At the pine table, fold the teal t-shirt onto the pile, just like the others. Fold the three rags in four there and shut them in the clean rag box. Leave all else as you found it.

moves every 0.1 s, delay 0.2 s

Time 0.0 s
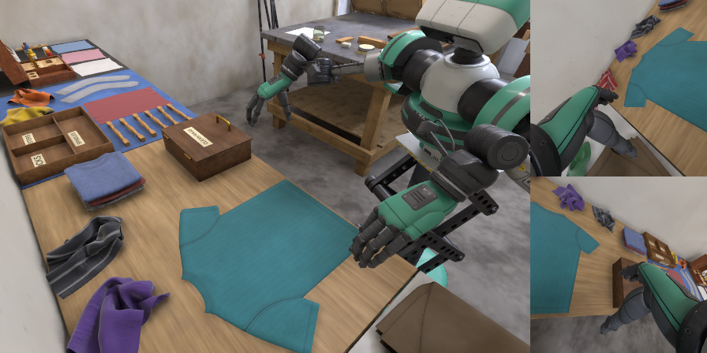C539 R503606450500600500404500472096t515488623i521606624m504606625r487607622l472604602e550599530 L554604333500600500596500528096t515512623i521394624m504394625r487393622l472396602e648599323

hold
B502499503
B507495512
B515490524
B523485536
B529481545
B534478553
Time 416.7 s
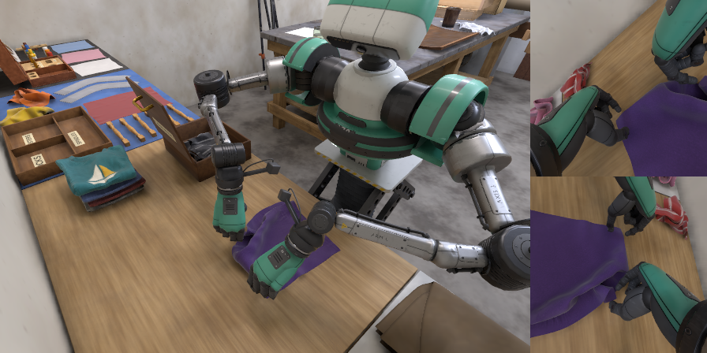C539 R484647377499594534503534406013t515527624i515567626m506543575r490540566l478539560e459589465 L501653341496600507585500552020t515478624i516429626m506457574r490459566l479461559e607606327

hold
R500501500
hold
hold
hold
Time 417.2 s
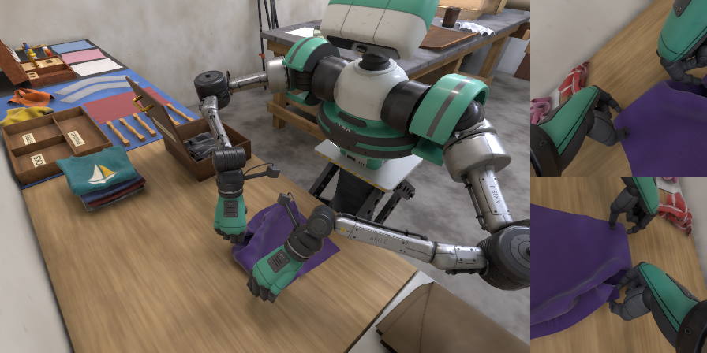C539 R484651378499594534503534406013t515527624i515567626m506543575r490540566l478539560e459590466 L501655341495600507585500552020t515478624i516429626m506457574r490459566l479461559e607606328

hold
Rt500503499i500497499m500500499
Rt501507498i501492498m500500497r500501498l501500498
R501500500t500501500i500499500m500500499r500501500l501500500
Rt501508498i501492498m500500499r500500499l500500499
R501500501t502518494i503482493m500500498r500500497l500500498
Rt499497501i499502501m500500502r500500501l500500501
Rt499499501i499502501m500500501r500500501l500500501
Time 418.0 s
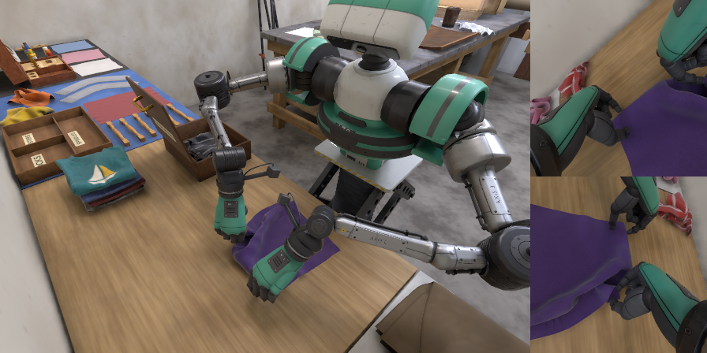C539 R484651378499594534503534406005t516532623i516561624m506543573r490540565l479539559e459590466 L501655341495600507585500553020t515478624i516429626m506457574r490459566l479461559e607606328

Rt500501500i500499500m500500497r500501498l500501498
Rt501512496i502488496m500500497r500500497l501500497
Rt499496502i499505502m500500502r500500502l500499502
R501500500t499499501i499504501r500500503l500499503
Rt501512496i502491496m500500501r500501500l500501500
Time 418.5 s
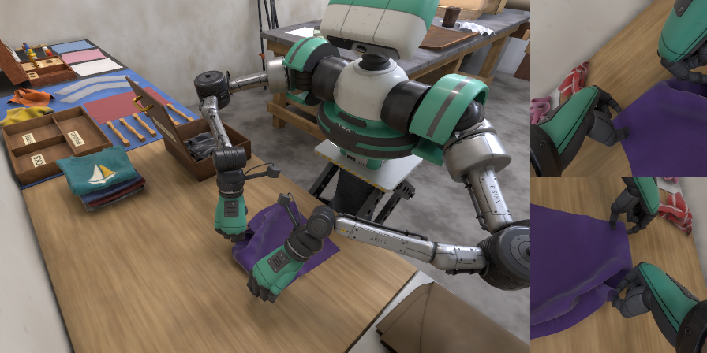C539 R484651378499594534503534406000t516539622i517554623m506543570r490541563l479540557e459590467 L501655341495600507585500553020t515478624i516429626m506457574r490459566l479461559e607606328

Rt503525489i504477489m500500497r500500497l501500497
Rt500495502i499506503m500500501r500500501l500500501
Rt500502500i499500501m500500501r500500501l500500501
Rt500512496i500490496m500500498r500500499l500501499
Rt502521492i503480491r500500497
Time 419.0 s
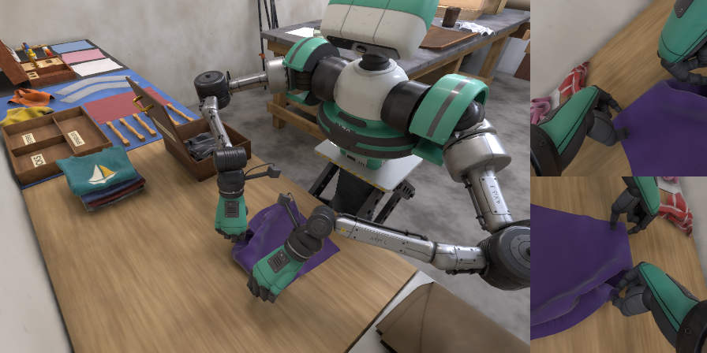C539 R485651378499594534503534406000t516539623i517556624m506543573r490540565l479539558e459590466 L501655341495600507585500553020t515478624i516429626m506457574r490459566l479461559e607606328

Rt502518493i503483493m500500497l501501497
R501500500t503528485i505473485m500500497r500500497
Rt505537477i507464476m500500497l500500498
Rt506538476i509463475m500500497r500500497l500500498
R501499501m500500497l500500498
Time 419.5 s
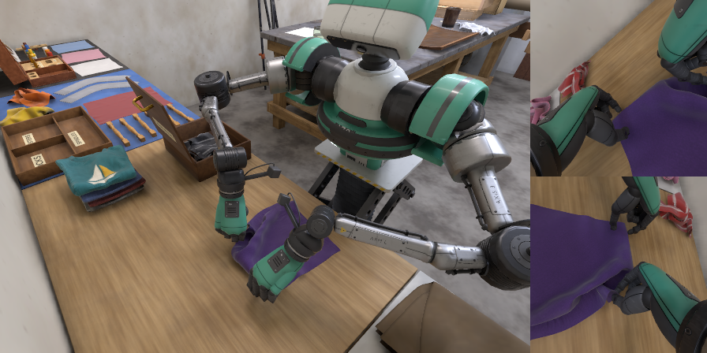C539 R485651378499594534503534406000t515543622i516555624m507544569r490541561l479540555e459590466 L501655341495600507585500553020t515478624i516429626m506457574r490459566l479461559e607606328

Rt507534478m500500497r500501497l500501498
Rm500500497l500501498
R500500500i508464475m500501498
Rr499501499l500501499
Rm500501499
